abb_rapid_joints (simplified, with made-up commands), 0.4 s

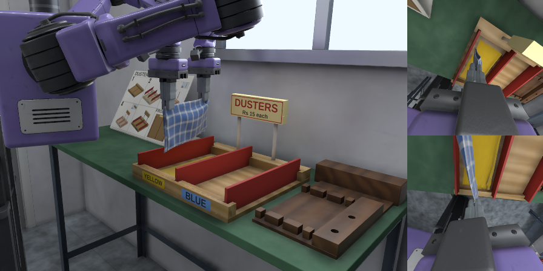R joints 110 23 88 119 -38 -104 90, 330 2 206, 0 0 -100, 61 -79 0, 2. L joints 144 20 37 101 -19 -75 103, 488 124 206, 0 0 -100, 61 -79 0, 2. Torso joints 730. Base. Camera 56 -841 349, 40 88 -25, 91 -41 2
T_ROB_R: MoveAbsJ [109.8,23.3,87.9,119.3,-38.4,-104.1,90.0], v10, fine, tool0;
T_ROB_R: g_MoveTo 2.5;
T_ROB_L: MoveAbsJ [143.8,19.6,37.3,101.3,-19.2,-74.6,103.2], v10, fine, tool0;
T_ROB_L: g_MoveTo 2.5;
Set_torso [730.4];
Set_base [0.0,0.0,0.0];

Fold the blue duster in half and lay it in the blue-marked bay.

T_ROB_R: MoveAbsJ [109.9,23.3,87.9,119.3,-38.3,-104.1,90.1], v200, fine, tool0;
T_ROB_R: g_MoveTo 3.2;
T_ROB_L: MoveAbsJ [143.8,19.7,37.4,101.2,-19.2,-74.7,102.7], v300, fine, tool0;
T_ROB_L: g_MoveTo 3.2;
Set_base [0.0,0.0,-12.3];
